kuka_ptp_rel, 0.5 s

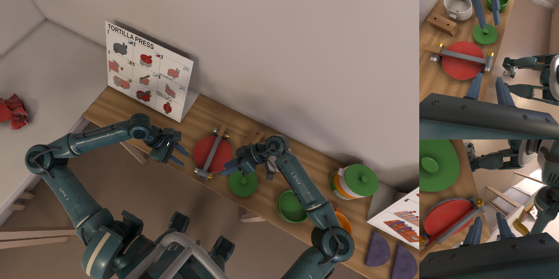R joints 100 21 -91 77 -36 84 151, 419 27 155, -50 53 -68, -83 -8 55, 32. L joints 121 70 -103 119 128 -71 -38, 377 183 167, 5 -58 -82, -100 -9 0, 31. Torso joints 306. Base. Camera 217 4 923, 33 16 -93, 47 -88 2

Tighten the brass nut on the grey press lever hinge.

R: PTP_REL {A1 0.41, A2 0.00, A3 0.22, A4 -0.12, A5 0.25, A6 0.36, A7 0.28}
L: PTP_REL {A1 0.52, A2 -0.11, A3 0.43, A4 -0.31, A5 0.52, A6 -0.70, A7 0.27}
